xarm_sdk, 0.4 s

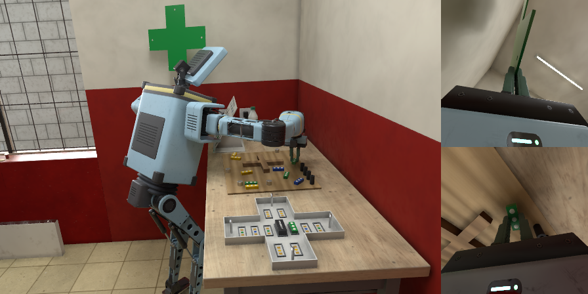R 414 -480 46, 0 -1 -100, 40 -92 1, 19. L 345 343 477, 7 3 100, -87 -49 8, 4. Base. Camera -855 -1374 635, 62 72 -32, 74 -67 -5
right.set_servo_cartesian([413.5, -479.8, 45.5, 179.5, 0.1, 23.8])
right.set_gripper_position(145)
left.set_servo_cartesian([345.1, 342.6, 477.3, 4.5, -0.3, 119.6])
left.set_gripper_position(30)
base.move(0.0, 0.0, 0.0)

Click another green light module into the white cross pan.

right.set_servo_cartesian([412.6, -480.4, 105.2, 179.5, 0.2, 23.8])
right.set_gripper_position(0)
left.set_servo_cartesian([344.9, 342.5, 478.5, 4.3, -0.5, 119.6])
left.set_gripper_position(3)
